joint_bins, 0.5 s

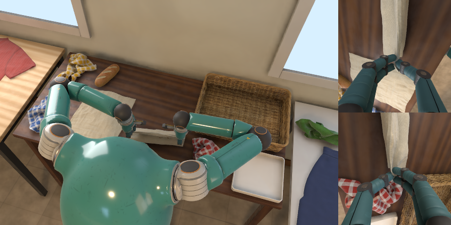R joints 76 58 -74 133 59 -83 84, 372 -126 862, 25 5 -97, 95 16 26, 0, tips 0 -10 145, 12 3 146, -12 4 146. L joints 76 49 -73 137 -122 96 -69, 335 107 865, 26 3 -97, -96 -14 -26, 0, tips 0 9 146, 12 -4 147, -12 -5 147. Torso joints 466. Base. Camera -331 -261 2050, 56 15 -81, 29 -96 2

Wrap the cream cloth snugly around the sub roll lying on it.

101 124 108 149 69 123 152 0 128 128 128 128 128 128 128 128 128 112 108 96 140 77 143 156 0 128 128 128 128 128 128 128 128 128 128 128 128 128
